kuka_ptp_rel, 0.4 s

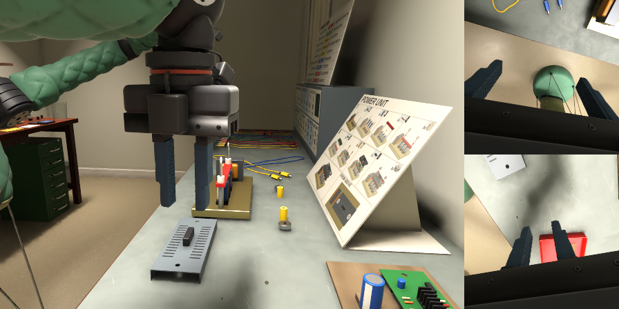R joints 113 58 -103 99 -77 95 -38, 777 -391 979, 0 -1 -100, 98 -20 0, 30. L joints 132 56 -110 109 116 -97 51, 672 313 1105, 0 0 -100, 0 -100 0, 110. Torso joints 474. Camera 841 -711 1107, -4 97 -24, 100 4 1

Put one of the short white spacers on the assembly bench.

R: PTP_REL {A1 -0.70, A2 -6.67, A3 0.72, A4 1.18, A5 1.60, A6 -1.96, A7 5.02}
L: PTP_REL {A1 0.02, A2 0.03, A3 0.01, A4 0.06, A5 0.00, A6 0.00, A7 0.03}
